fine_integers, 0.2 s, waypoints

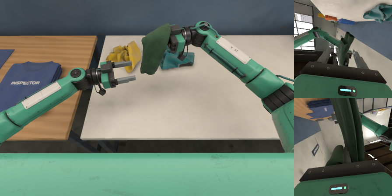R 591 -9 327, -23 97 0, -97 -23 1, 6. L 545 68 221, 23 -97 0, 97 23 0, 75. Base. Head 0 57. Camera 125 0 664, 54 0 -84, 0 -100 0
59096,-860,32686,-13694,10948,13833,647,54474,6810,22122,10382,13127,-10343,7541,0,0,0,-16,10001

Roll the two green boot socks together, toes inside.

59095,-889,32696,-13705,10930,13818,573,55598,4223,22720,10383,13132,-10295,7541,6,-3,1,-20,10000
